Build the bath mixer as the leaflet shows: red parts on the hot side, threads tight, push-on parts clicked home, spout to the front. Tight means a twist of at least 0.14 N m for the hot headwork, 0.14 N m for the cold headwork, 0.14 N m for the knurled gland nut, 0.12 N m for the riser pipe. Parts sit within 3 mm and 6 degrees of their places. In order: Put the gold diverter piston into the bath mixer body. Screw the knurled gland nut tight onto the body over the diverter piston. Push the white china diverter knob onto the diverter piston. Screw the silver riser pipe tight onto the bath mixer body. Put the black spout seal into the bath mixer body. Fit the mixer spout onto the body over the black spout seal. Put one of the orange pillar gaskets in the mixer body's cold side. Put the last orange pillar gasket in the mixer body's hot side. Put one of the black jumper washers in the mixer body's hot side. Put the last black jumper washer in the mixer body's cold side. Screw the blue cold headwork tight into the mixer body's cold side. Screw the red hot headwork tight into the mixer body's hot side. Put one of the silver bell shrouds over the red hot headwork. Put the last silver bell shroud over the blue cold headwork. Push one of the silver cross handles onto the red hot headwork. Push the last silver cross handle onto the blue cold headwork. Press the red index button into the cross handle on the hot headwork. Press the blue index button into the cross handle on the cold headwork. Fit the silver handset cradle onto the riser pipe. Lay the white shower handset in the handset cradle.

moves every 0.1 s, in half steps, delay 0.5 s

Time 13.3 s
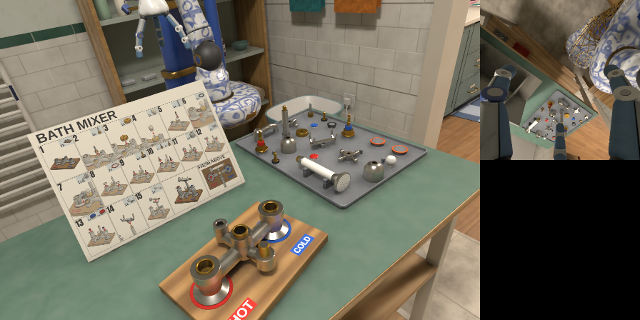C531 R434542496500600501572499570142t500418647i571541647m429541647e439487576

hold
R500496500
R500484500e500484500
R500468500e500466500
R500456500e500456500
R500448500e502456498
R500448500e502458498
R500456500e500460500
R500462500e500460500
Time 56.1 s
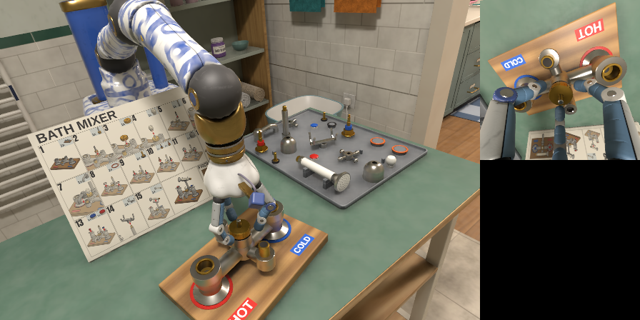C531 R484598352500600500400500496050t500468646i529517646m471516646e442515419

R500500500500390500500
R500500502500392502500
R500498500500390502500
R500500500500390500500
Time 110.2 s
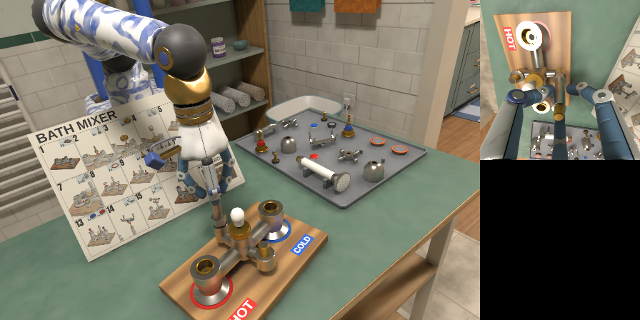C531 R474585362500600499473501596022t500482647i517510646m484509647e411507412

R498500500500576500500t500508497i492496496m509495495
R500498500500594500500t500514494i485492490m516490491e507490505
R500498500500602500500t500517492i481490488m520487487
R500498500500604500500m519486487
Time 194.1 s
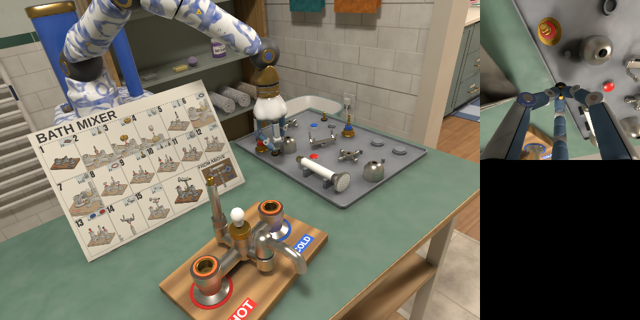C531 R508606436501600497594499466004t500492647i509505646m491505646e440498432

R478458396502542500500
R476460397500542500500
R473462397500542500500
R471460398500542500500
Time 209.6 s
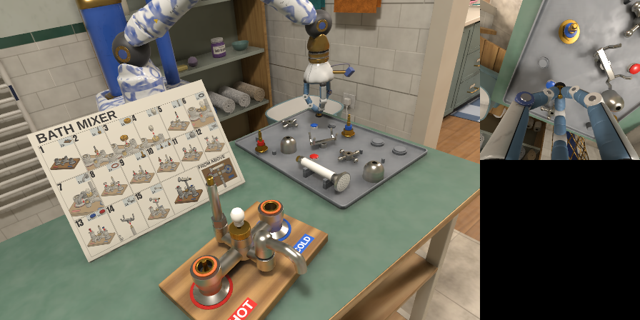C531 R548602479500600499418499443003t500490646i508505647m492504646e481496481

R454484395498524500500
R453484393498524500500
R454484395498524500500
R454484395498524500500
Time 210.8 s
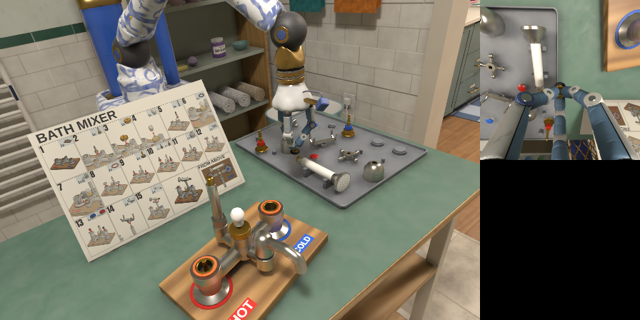C531 R518592411500600497400500494003t500490647i508505647m492504646e462487454

R455496403498522498500
R469512429498516500500
R484522461498508500500t500509496i489492493m510495495
R492518483t500510495i488491492m511495494
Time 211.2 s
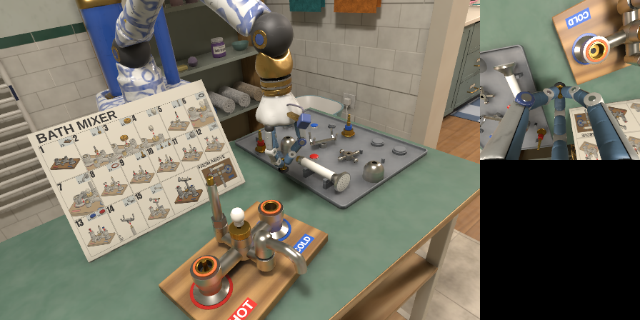C531 R508589388500600496401501513003t500490647i508505647m492504646e456491444

Rt500508496i491492494m508496496
R500500500
hold
hold
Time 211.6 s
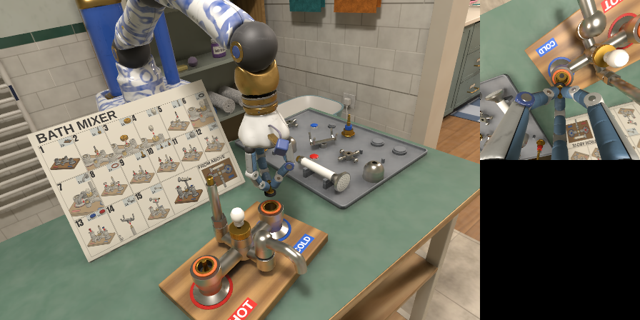C531 R500590370500600496404501526003t500490647i508505647m492504646e454500435

R502506502502500500500
R502512502504500499500
R502514500
R500512500
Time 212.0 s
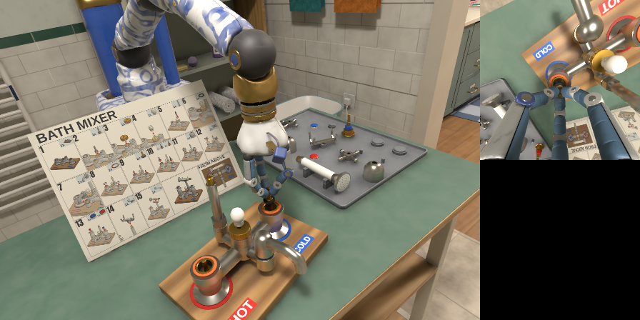C531 R499591369500600495404501527003t500490647i508505647m492504647e454501434

R500510500
R500508500
R500508500
R498508500
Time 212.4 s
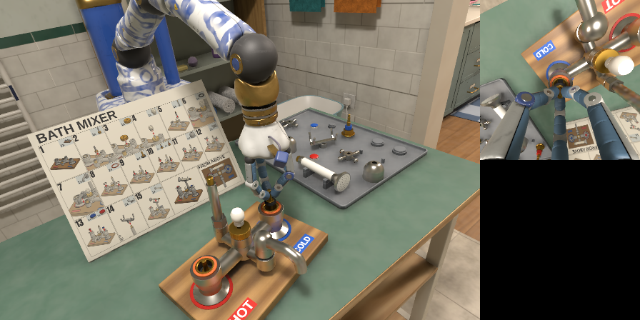C531 R500593369500600497404501527003t500490647i508505647m492504647e454503433

R498514500
R500520500i490492493m509495495
R502514500i491492494m507496496
R500506500
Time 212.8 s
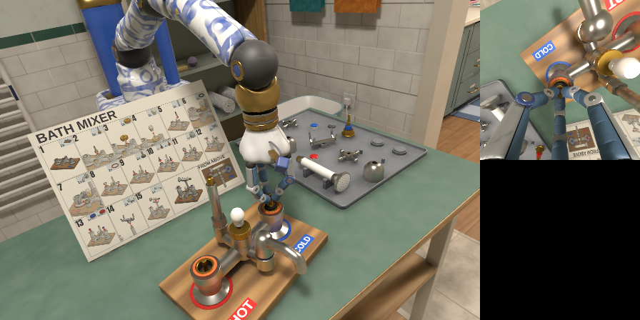C531 R500595369500600497404501527003t500490647i508505647m492504647e455504433

R500504500
R500502500
hold
hold
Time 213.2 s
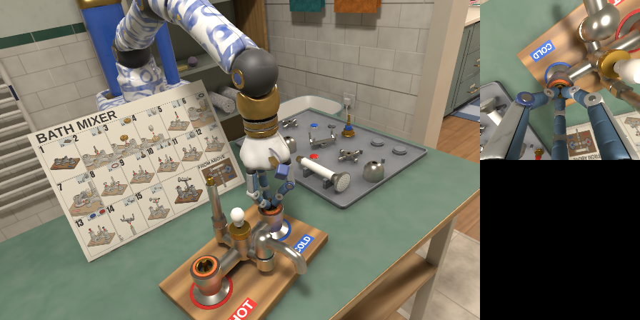C531 R500599369500600497404501527003t500490647i509505647m493504647e455506432

hold
hold
R500500502
hold
R502500502
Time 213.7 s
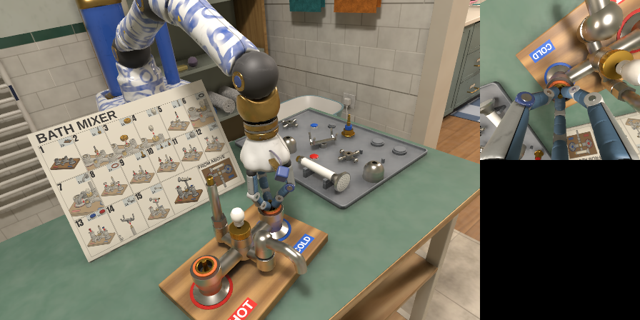C531 R500599369501600497404501527003t500490647i509505647m492504647e455506432

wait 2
Rt500504498i495496497m504498498
Rt500499500i499500500m500499500
Ri501500500m499500500
Rt500498500i501500500m498501500
Rt500497500i502501500m498501500
Rt500496500i503501500m497502500
Rt500489500i508504499m491505500
Rt500483501i513507499m485508500
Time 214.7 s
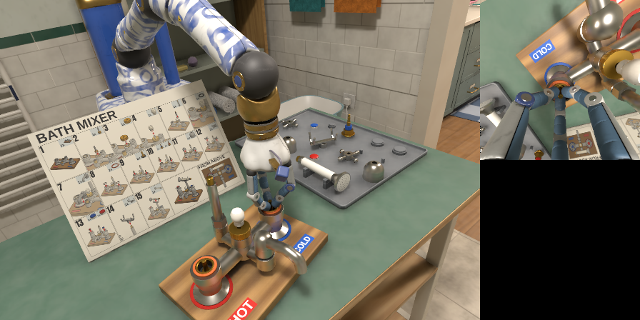C531 R500599369500600497404501527005t500490647i509506647m492505647e455506432

Rt500482501i513507499m483509500
Rt500494500i512506500m484508501
Rt500501500i505502500m491505501
Rt500504500i499499501m501499501
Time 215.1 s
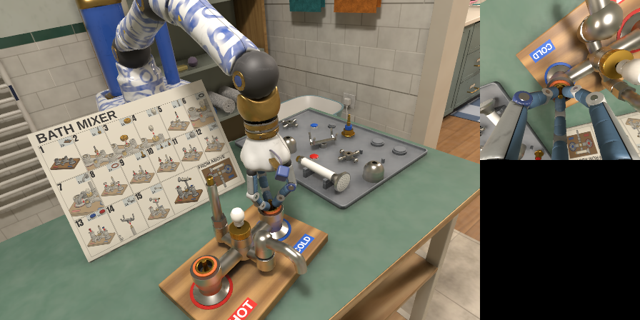C531 R500599369500600497404501527008t500489645i511507647m491506646e455506432

Ri496498501m505497501
hold
Rm504498500
hold
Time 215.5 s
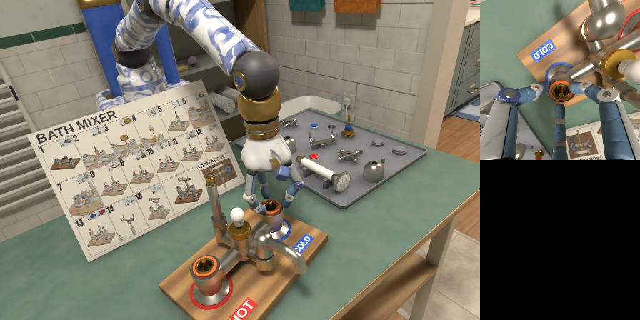C531 R500599369500600497404501527041t500472646i524514646m475515646e455506432

R503488505500496500500
R510470516500490502500
R521464532500478502500t500494500i505503500m495503500
R535474552500464502500i505503500
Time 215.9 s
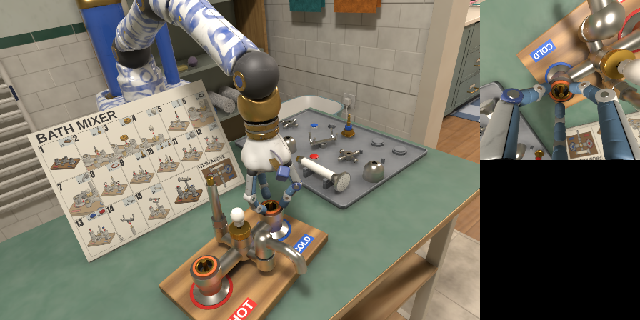C531 R500599369501600497404501527034t500476646i521512647m478513647e455506432

R547486568500452502500
R558496584502444502500e512478528
R561500589502440502500e515484525
R561502589500438502500e520488528
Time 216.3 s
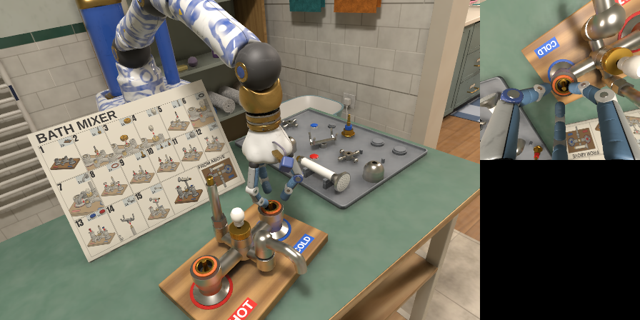C531 R501595371500600497402501521033t500476646i521512647m479512647e455504433

R562504591500436502500
R561504589502438502500
R563504589502438502500
R561504589500438502500
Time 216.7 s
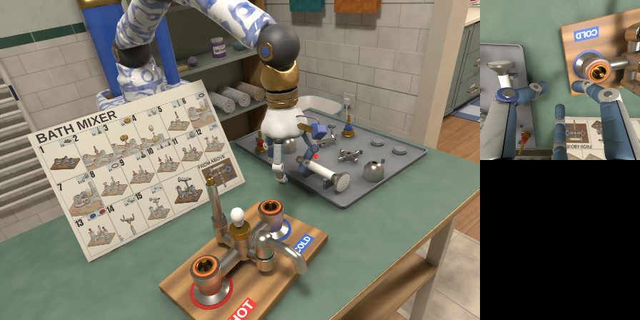C531 R512593387500600498401500484044t500470646i526515647m474515647e458498439

R561504589500438500500
R562504591502438500500
R561504589502438502500
R561504589500438502500
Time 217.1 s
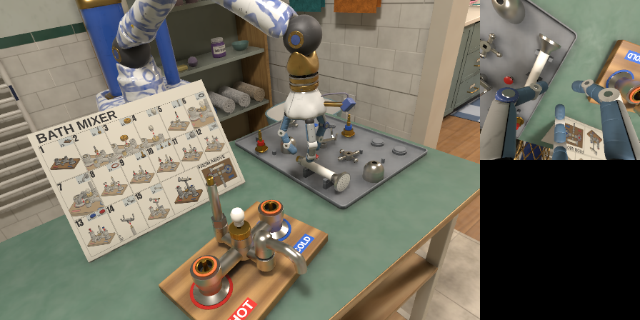C531 R526594407500600498420499440044t500470646i526515647m474515647e463496446

R564504591500436500500e534530526
R561504589502438500500
R561506587502438500500
R562506591502438500500
